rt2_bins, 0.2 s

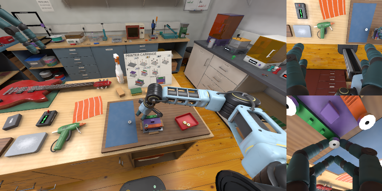R 461 -68 950, 20 20 -96, -72 70 0, 15, tips 18 -15 130, 19 16 131, -19 6 127, -19 -6 127. L 476 304 1351, 0 0 -100, 0 -100 0, 112, tips 19 66 131, 19 -66 131, -19 -66 131, -19 66 131. Base. Head -10 45. Camera 134 -13 1447, 69 -12 -71, -17 -98 0

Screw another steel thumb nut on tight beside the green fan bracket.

0 130 126 128 129 128 84 255 128 128 128 128 128 128 128 128 128 128 128 128 128 128 128 128 128 128 0 128 128 128 128 128 128 128 128 128 128 128 128 128 128 128 128 128
